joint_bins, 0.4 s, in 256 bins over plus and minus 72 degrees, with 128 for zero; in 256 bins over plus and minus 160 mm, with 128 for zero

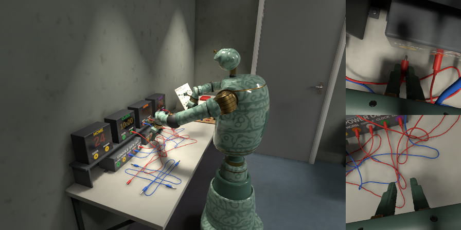R joints 78 47 -81 136 92 -115 122, 411 -167 212, 41 0 -91, 1 -100 0, 26. L joints 71 8 -85 58 72 -77 78, 613 53 50, 35 0 -94, 0 -100 0, 11. Torso joints 350. Base. Camera -93 1262 753, 38 -86 -34, -92 -40 -2

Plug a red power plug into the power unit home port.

128 128 128 128 128 128 128 60 128 129 127 130 124 130 130 0 128 128 128 128
